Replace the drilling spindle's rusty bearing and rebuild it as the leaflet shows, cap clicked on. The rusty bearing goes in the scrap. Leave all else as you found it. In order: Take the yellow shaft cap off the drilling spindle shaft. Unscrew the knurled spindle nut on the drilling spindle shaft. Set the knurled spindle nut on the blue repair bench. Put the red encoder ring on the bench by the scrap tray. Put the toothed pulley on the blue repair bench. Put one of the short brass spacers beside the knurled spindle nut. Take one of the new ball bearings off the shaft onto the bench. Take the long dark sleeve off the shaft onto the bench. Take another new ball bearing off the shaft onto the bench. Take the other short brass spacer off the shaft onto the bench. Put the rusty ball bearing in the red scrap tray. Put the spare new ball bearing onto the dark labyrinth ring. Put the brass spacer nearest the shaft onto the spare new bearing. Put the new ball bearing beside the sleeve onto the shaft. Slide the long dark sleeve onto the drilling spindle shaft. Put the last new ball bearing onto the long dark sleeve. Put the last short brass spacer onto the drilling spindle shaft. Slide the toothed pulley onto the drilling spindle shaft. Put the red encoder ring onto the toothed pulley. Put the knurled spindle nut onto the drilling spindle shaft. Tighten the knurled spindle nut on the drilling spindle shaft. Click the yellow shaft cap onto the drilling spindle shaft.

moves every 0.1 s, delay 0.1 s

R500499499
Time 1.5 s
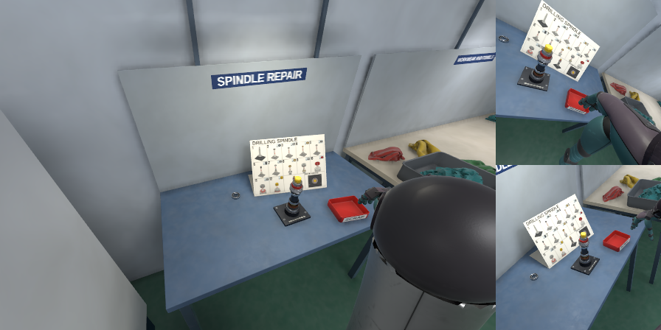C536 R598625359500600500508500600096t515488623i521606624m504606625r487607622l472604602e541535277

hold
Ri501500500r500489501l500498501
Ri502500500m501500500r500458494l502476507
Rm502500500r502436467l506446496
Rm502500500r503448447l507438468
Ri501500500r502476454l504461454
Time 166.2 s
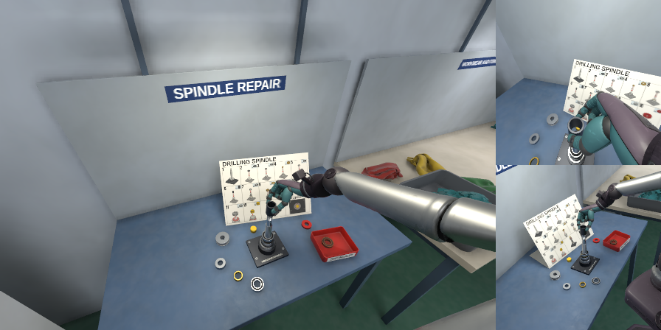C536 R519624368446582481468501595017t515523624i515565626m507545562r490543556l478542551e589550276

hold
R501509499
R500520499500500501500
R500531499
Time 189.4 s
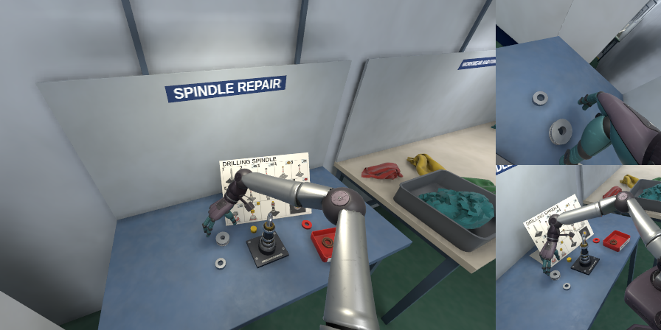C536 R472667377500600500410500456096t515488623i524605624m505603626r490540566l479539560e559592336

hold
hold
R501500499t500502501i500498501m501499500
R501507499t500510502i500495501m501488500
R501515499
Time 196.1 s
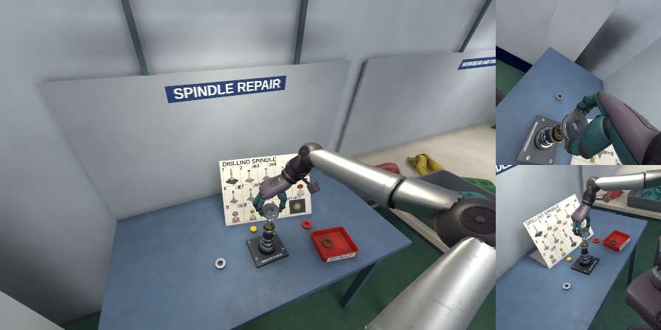C536 R519630367500600500401500485049t515512625i524576626m506576625r490542556l478541551e591565301

Rt500528495i498485497m500487496r500501499
R500501499500500499500
R500504499e502504503
R500507499
R500508499
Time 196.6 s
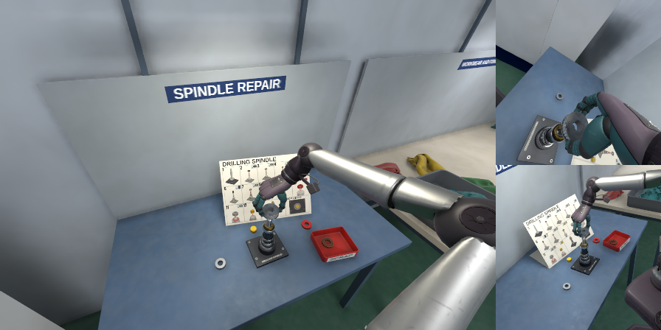C536 R519630367500600500401500485049t514512625i524576626m506576625r490543556l478541551e591565301

R500508499
R500507499t503528495
R500505499
R500503498
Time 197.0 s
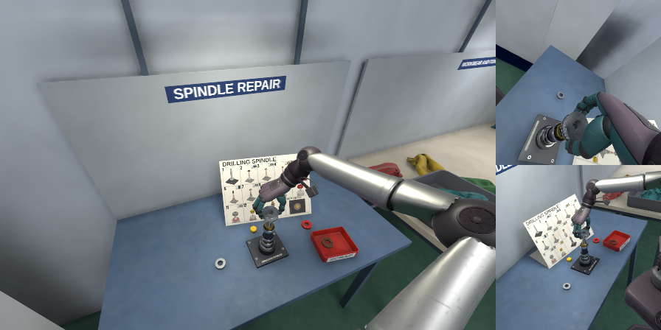C536 R519634367501600500401501485049t514512625i524576626m506576625r490543556l478541551e592567302

hold
hold
hold
R500504499
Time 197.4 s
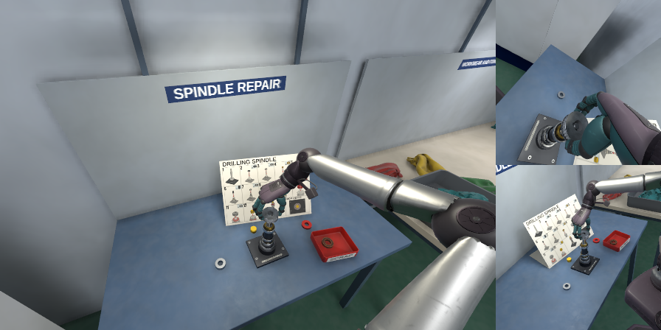C536 R519635367501600500401501485049t515512625i524576626m506576625r490543556l478541551e592567302

R500509499
R500514499
R500515499
R500515499
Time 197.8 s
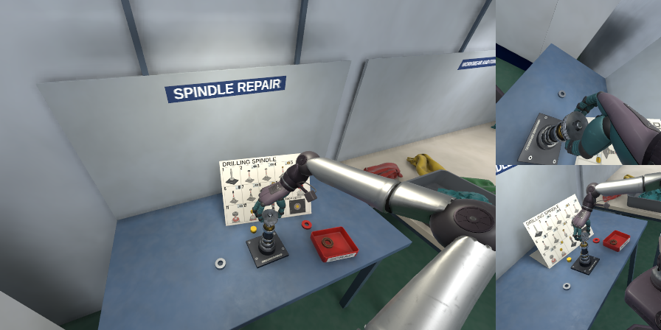C536 R518638367501600500401500485049t515512625i524576626m506576625r490543556l478541551e593568303

R501515499
R501514499
R500513498
hold
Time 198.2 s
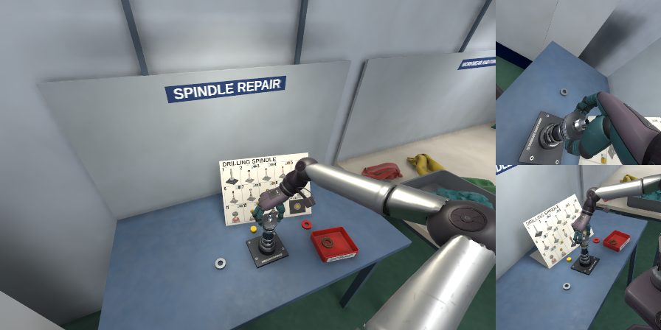C536 R519644367501600500401501485049t515512625i524576626m506576625r490543556l478541551e593570304

hold
R501500499
hold
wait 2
R500499499500501500500t502521497i499489498m500490497
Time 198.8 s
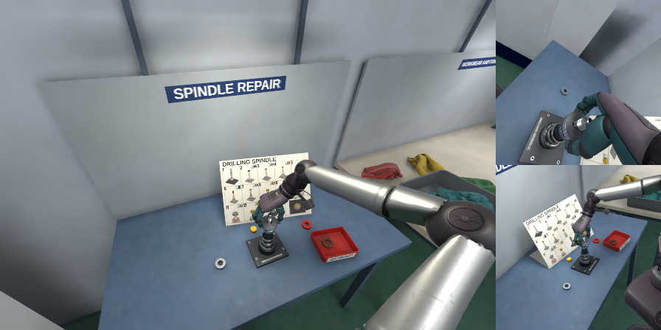C536 R519645367501600500401501485049t515512625i524576626m506576625r490543556l478541551e594571305

R500499499500502500500t501507499i499496499m500496499
Rt500499500i500501500m500501500
Rt500497500i500503500m500503500
Rt500495500i500505500m500505500
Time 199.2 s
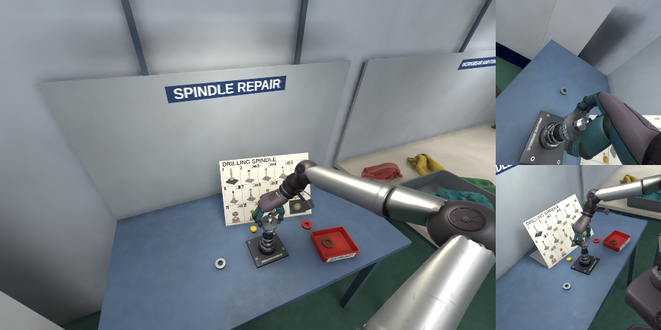C536 R518645367501600500401500487052t515510625i523577625m506577625r490543556l478541551e594571304

Rt500491500i500513500m500512500r500500503l500499502
R500495504t500495500i500510500m500510500r500499504l501498505
R499491511t500499500m500506500r500498507l500499504
R498491521r500499504
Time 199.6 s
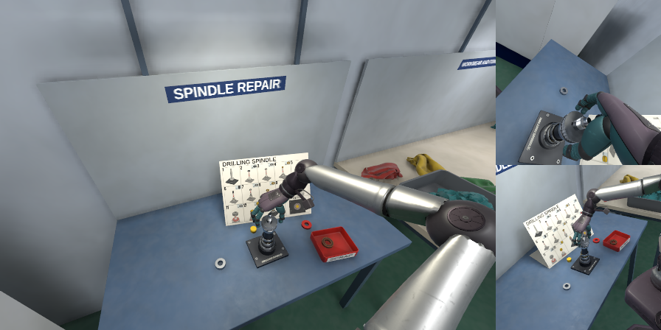C536 R519645368501600500401501487069t515503625i524588626m506587625r490542558l478540553e593571305

R499495529500501500500r500501503l500500502
R508505532500504500500r500500502
R520515530500508500500r500500502
R535525524500512500500l500500502
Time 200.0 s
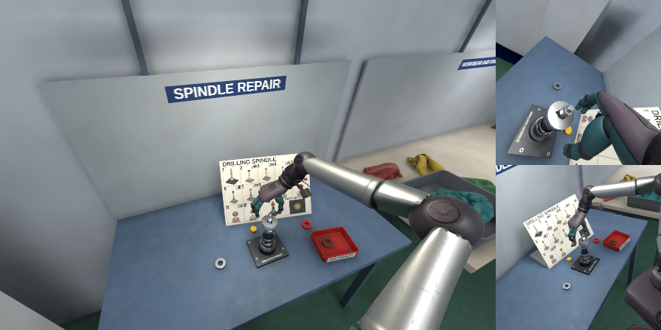C536 R520644378501600499401500490069t515505625i524589626m506588625r490541563l478540557e590574310

R544531520501515500500r500500502
R549534517501516500500
R550536516501517500500r500499501l501500501
R549536515500517500500r500499501
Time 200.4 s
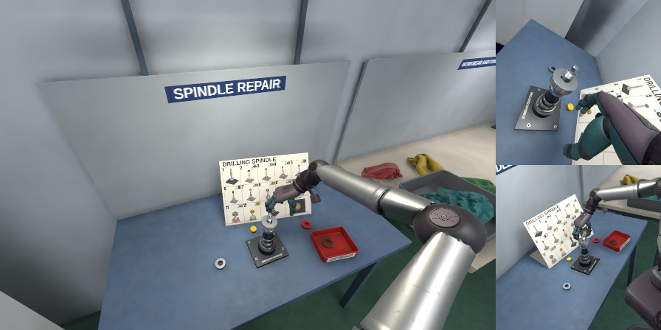C536 R535655386500600499400500508069t515505625i524589626m506588625r490541565l478540559e595579310

R549536515500517500500e518522495
R549536515500516500500l500499501
R548536515501516499500
R545534514501515499500
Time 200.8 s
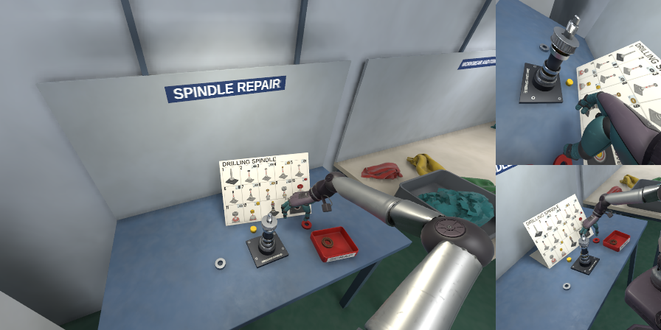C536 R553669392500600499404500528069t515505625i524589626m506588625r490540566l479539560e601586308

R538531512500513499500
R528527508500509500500
R518521505500506500500
R508512502501503500500
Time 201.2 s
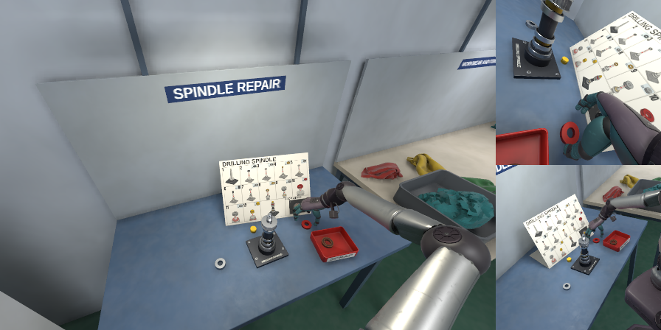C536 R565680396500600499409500542069t515505625i524589626m506588625r490540566l478539560e605593308

hold
R500501499
hold
hold
R500503500t500504500i500496500m500495500
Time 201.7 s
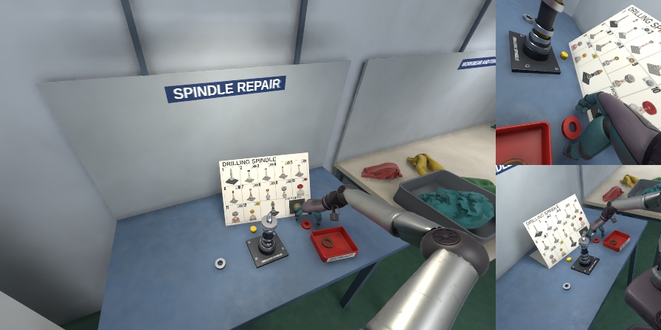C536 R567682397500600500410500544069t515505625i524589626m506588625r490540566l478539560e606596308

R499507500
R499509499i500496500m500495500
R499509499t500504500i500496500m500495500
Ri500495500m500495500
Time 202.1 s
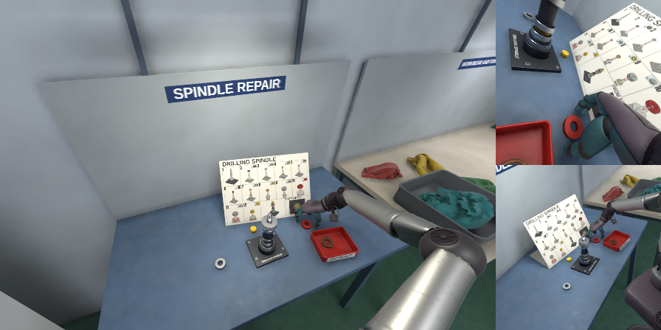C536 R567684397500600500410500544061t515508625i524585626m506584625r490540566l478539560e606597308

Rt500504500m500495500
R500500499t500504500i500495500m500495500
Rt500504500i500495500m500495500
Rt500504500i500495500m500495500
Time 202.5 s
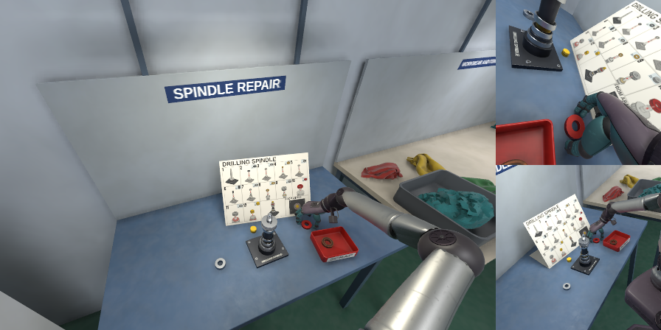C536 R567686397500600500410500544052t515512625i524580626m506578625r490540566l478539560e606598309

Rt500504500i500495500m500496500
Rt500504500i500495500m500495500
Rt500505500i500494500m500496500
Rt500505500i500494500m500499500
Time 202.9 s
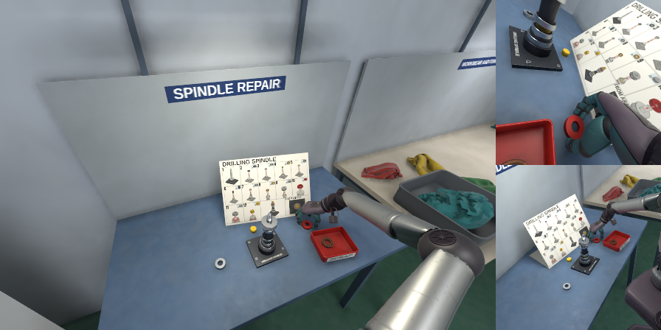C536 R567686397500600500410500544045t515515625i524576626m506573625r490540566l478539560e606598309

Rt500500499i500494500m500501500
Ri500494500
Rt500507499i500497499m500496499r500500499l501500499
Rt501516498i499494498m500493498r500500497l501500497
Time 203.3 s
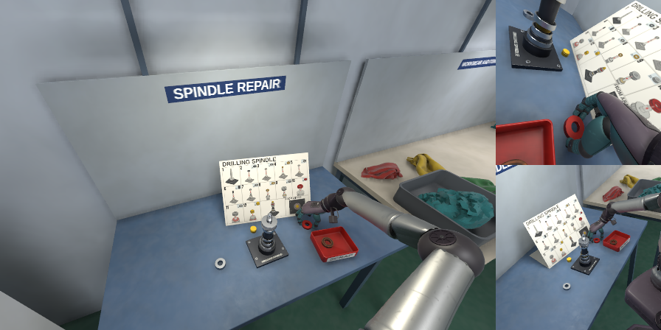C536 R567686397500600500410500544042t515514624i524571626m506573625r490540566l478539560e606598309

Rt502521497i499492498m500491498
Rr500500497l501500497
R500498499i499491498r500500497l501500497
R499490498t501518497m500491497r500500497
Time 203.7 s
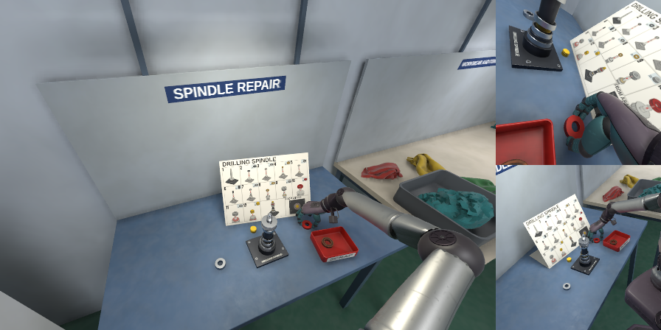C536 R567686397500600500410500544038t515517624i524570625m506571625r490540564l479539557e606598309

R496479497t501515497i499492498m500492497r500500497l500500498
R489463493500498499500t501513498i499493499m500493498r500500497l500500498
R481452489500496499500i499494499m500494498l500501498
R475445485500494500500r500501497l500501498
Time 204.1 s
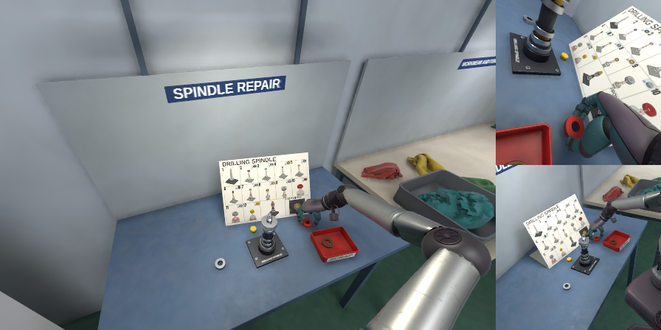C536 R566682396500600500410500544038t515517624i524570625m506571625r490540560l479539554e605593307

R472443483500494500500e493467486
R471443481500493500500
R469443480500493500500r499501499l500501499
R466445479500492500500t501515498i499493498m500493498
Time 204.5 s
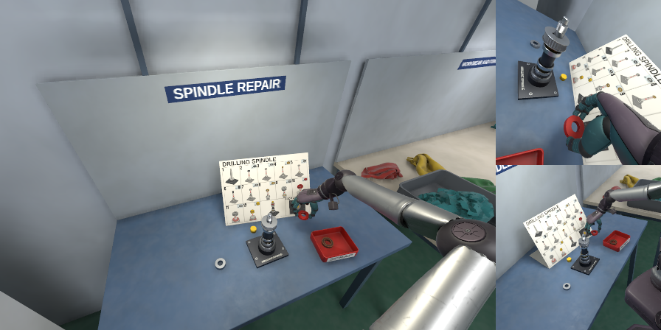C536 R558662391501600500407501538039t515517624i524570626m506571625r490541557l479540552e603580302

R464448478500492500500t501513498m500494498r499501499l500501499
R461452476499491501500t501515498m499493498r500502499l500501499
R458456474499491501500t501514498
R454462471499490501500t501513498i499494499m500494498
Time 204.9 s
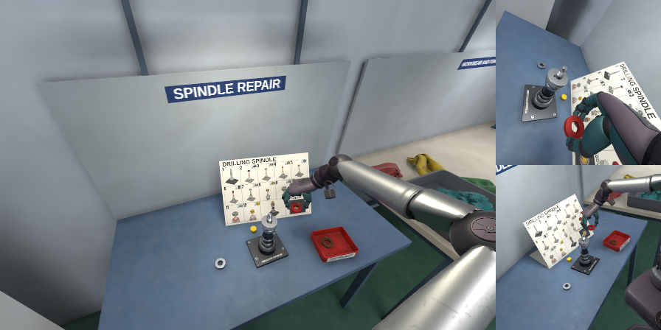C536 R544641383501600500404501527038t515517624i524570625m506571625r490542556l478541551e598569297

R452468470500489500500
R453477471500489500500
R458486474500491500500
R470498481500493500500
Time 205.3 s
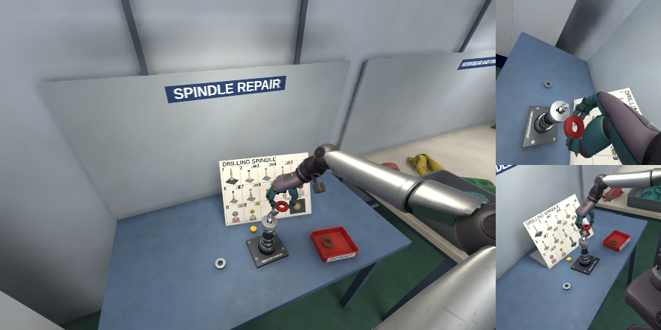C536 R529630374501600500401501516039t515517624i524570625m506571625r490543556l478542551e592561294

R482506488
R492507494500498501500
hold
hold
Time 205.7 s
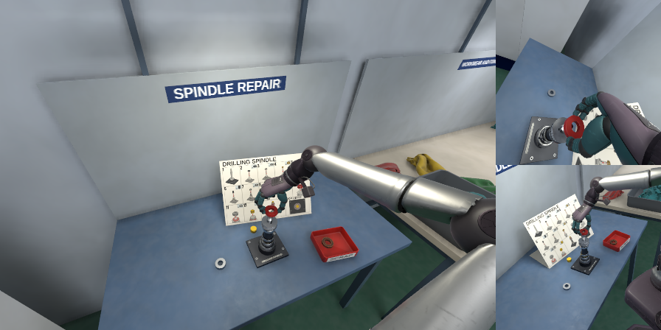C536 R519630368501600500400501508039t515517624i524570625m507571625r490543556l478542551e590560295

R500500499500500500500
hold
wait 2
R499501499
R499504499
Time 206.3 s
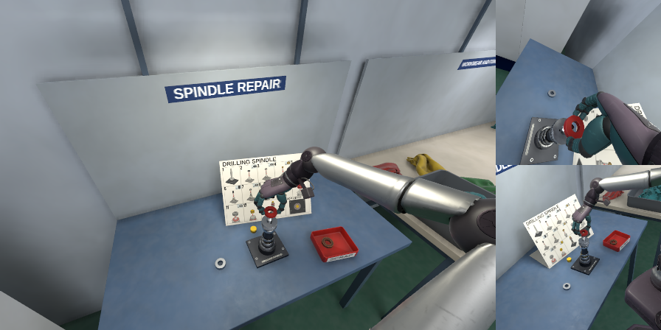C536 R519630368500600500400500508039t515517624i524570625m507571625r490543556l478542551e590560295

R499507498
R500509499
R500509499
R500508499
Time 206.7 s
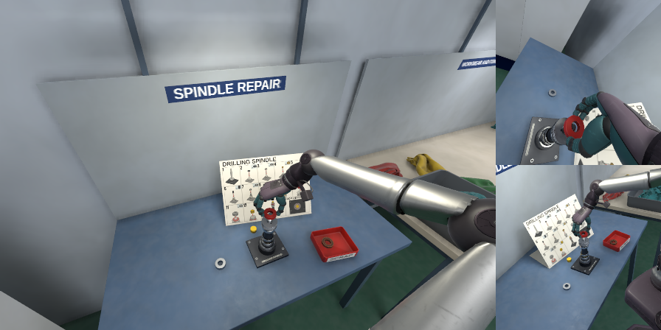C536 R518633368500600500400500508039t515517624i524570625m507571625r490543556l478542551e591561296

R500506498
hold
R500501499
hold
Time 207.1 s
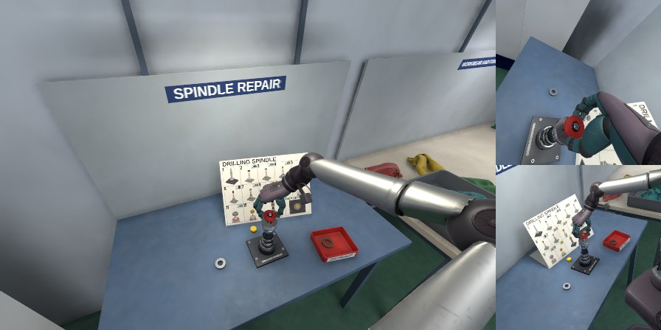C536 R518635367500600500400500508039t515517624i524570625m507571625r490543556l478542551e591562296

hold
hold
R500505499
R500511499
R500515499
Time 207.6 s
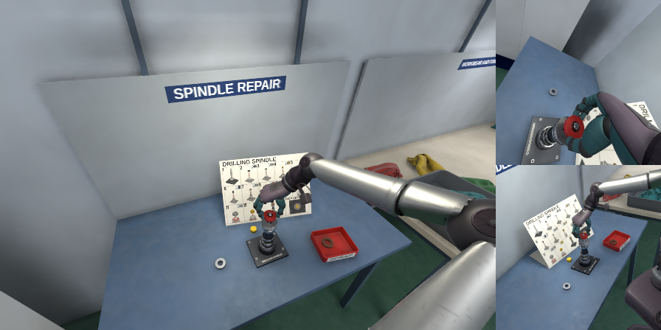C536 R518636368500600500400500508039t516517624i524570625m507571625r490543556l478542551e591562297

R500515499
R501510499
hold
hold
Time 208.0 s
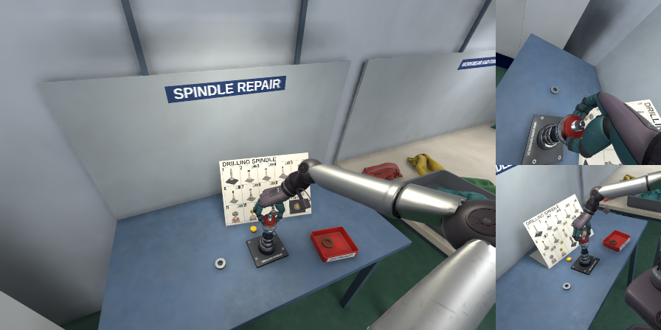C536 R518641368500600500400500508039t516517624i524570625m507571625r490543556l478542551e592564298

Rt500511499i499495499m500495499
R500501499500499500500t500504500i500498500m500498500
Rt500499500i500501500m500501500
R500500500t500497500i500504500m500503500
R501496504t500495500i500506500m500506500
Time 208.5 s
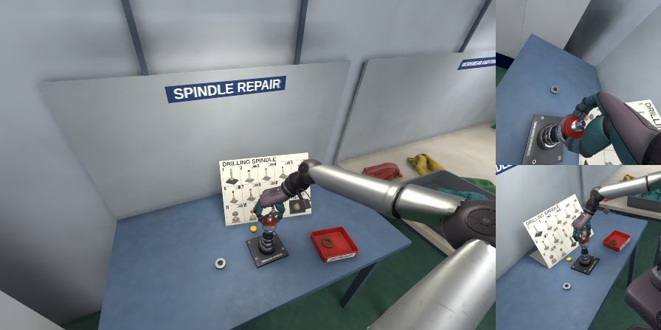C536 R518641368500600500400500507040t516516625i524571626m507571625r490543556l478542551e592564299

R501491510t500487499i500517499m500518500r500498504l500499504
R501490520t500490500i500514500r500499504l500499503
R499494528t500495500m500510500r500498507l501498506e493512522
R490503528500499500500i500502500m500502500l500499503e490516527
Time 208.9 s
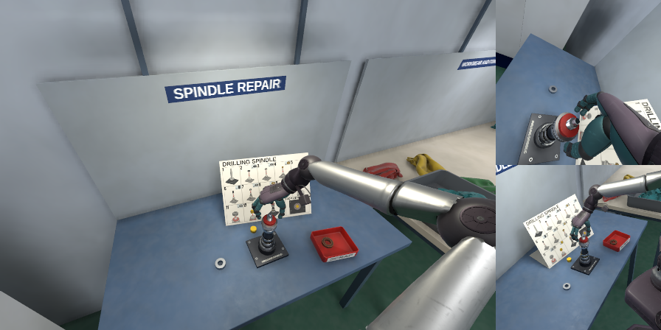C536 R518639371500600500400500507065t516505624i524585625m507586625r490541559l478541553e591565301

R479512522500498500500t499502500m500499500r500500504e486516530
R465521512500497500500r500500502l500500502e482515530
R456527503501496500500r500500502e479513529
R451532495501495500500e478514528
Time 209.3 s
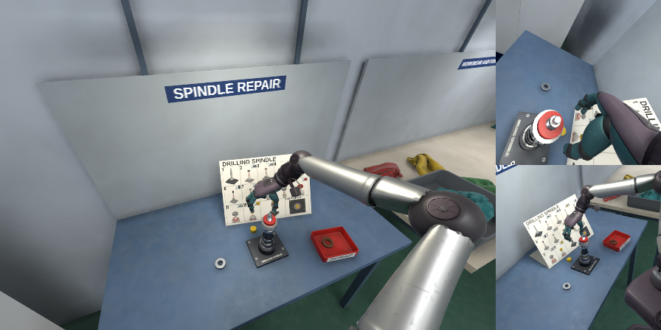C536 R514641379500600499400500505067t515506624i524587625m507588625r490541564l478540556e586570310

R451533489501495500500r500500502l501500502e478513526
R453535482500495500500e479513523
R456536477500495500500e480512520
R459536470501494500500e482511517
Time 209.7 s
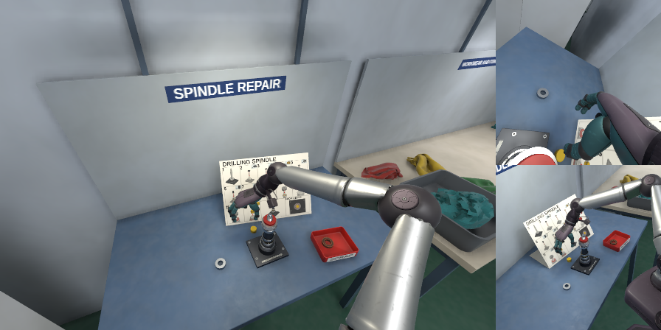C536 R495654377501600499400500498066t515506624i524587625m507588625r490541566l479539559e579575320

R463535465501494500500
R468534460501495500500
R472533457500495501500
R478531459500495501500
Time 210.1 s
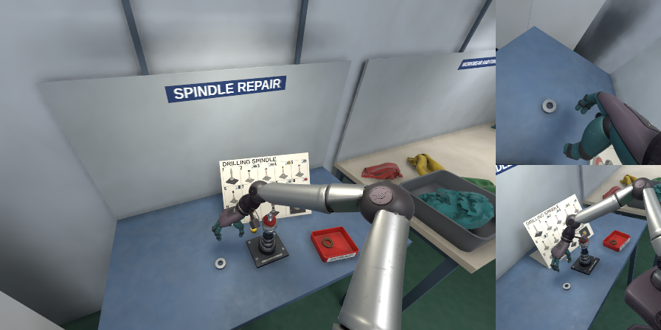C536 R481668366501600500400501491066t515506624i524587625m507588625r490541566l479540559e572578325

R482529463500496501500
R488525473500497500500
R493520482
R497512491
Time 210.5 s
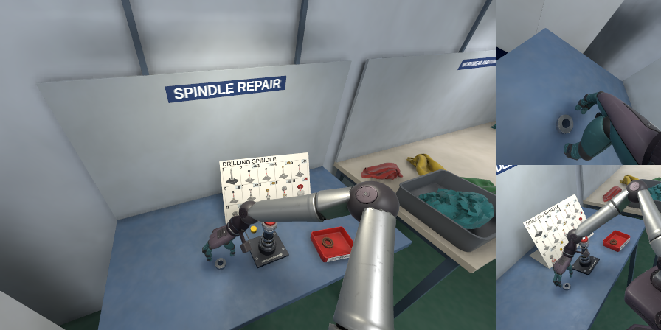C536 R474679353500600500401500486066t515506624i524587625m507588625r490541566l479540559e568580328

hold
hold
hold
R502503499t500505500i500494500m500495500
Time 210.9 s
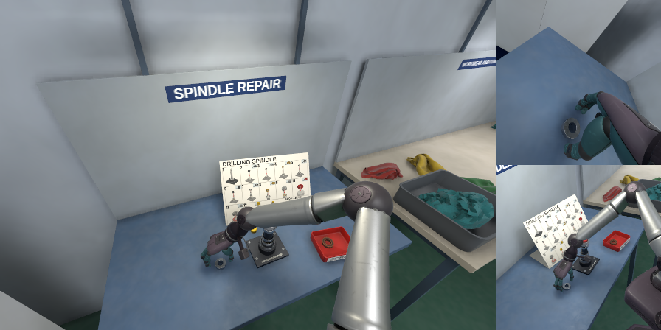C536 R473682351501600500401501486066t515506624i524587625m507588625r490541566l479540559e567581329

R503508498501500501500
R503511498m500495500
R502510499t500504500i500495500m500495500
R501506500t500504500i500495500m500495500
